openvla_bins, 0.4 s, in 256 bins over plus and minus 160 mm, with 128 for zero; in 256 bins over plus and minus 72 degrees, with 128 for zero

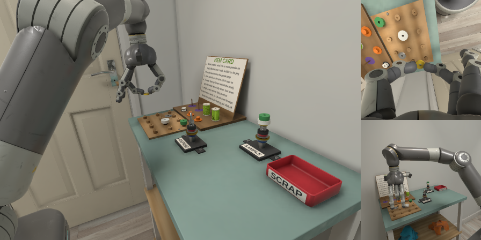R -132 -103 734, 8 93 37, -99 11 -6, 13, tips 0 -21 159, 30 97 176, 0 16 160, -30 96 176. Base. Camera 300, -8 -92 -38

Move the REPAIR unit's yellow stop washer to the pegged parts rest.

112 175 173 128 128 128 0 128 128 128 128 128 128 128 128 128 128 128 128 128 128 128
